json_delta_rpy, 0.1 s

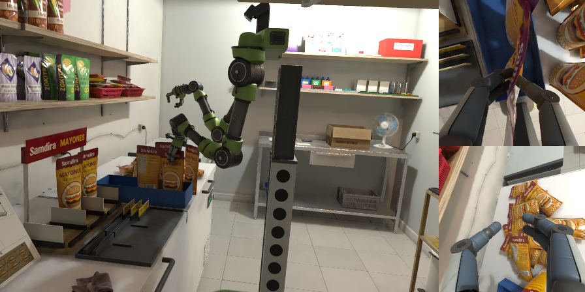R 587 -529 1353, 49 -60 -63, -87 -26 -42, 35, tips 0 -27 145, 12 25 146, -12 25 147. L 459 -64 1071, 30 -5 -95, -31 -95 -5, 0, tips 0 10 146, 12 -4 148, -12 -4 146. Base. Camera 11 1708 1477, 11 -98 -17, -99 -12 6

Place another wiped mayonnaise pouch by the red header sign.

{"left": {"position": {"x": -0.4, "y": 0.2, "z": 2.8}, "rotation": {"roll": -0.3, "pitch": -0.3, "yaw": 0.0}}}
